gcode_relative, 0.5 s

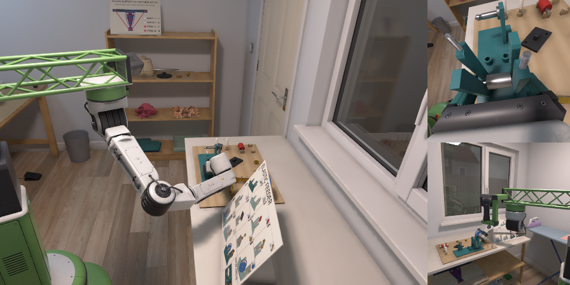R 767 -69 858, 31 70 -64, 92 -40 0, 88. Base. Camera 109 -1098 1659, 47 74 -47, 85 -52 3

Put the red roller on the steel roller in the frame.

G91 G1 X-0.6 Y0.0 Z0.2 A0.1 B-0.1 C0.0 S94.0
